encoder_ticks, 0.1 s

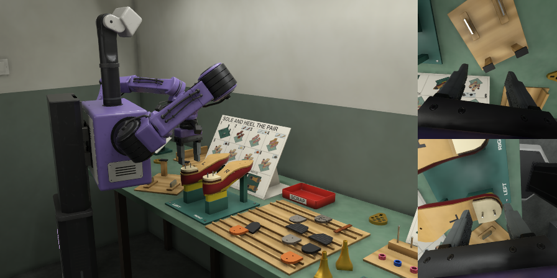R joints 128 22 71 124 -38 -81 11, 315 -7 180, 0 0 -100, -97 -23 0, 59. L joints 154 71 41 133 -35 -106 96, 360 261 210, 0 0 -100, -14 99 0, 68. Torso joints 664. Base. Camera -201 -1442 621, 37 90 -23, 92 -39 -3
3510,2293,2853,3462,1619,1123,2171,59,3797,2853,2516,3566,1655,836,3137,68,664,0,0,2048

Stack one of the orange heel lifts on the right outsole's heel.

3567,2431,2814,3520,1658,1076,2211,59,3797,2851,2517,3565,1655,838,3137,68,664,0,0,2048
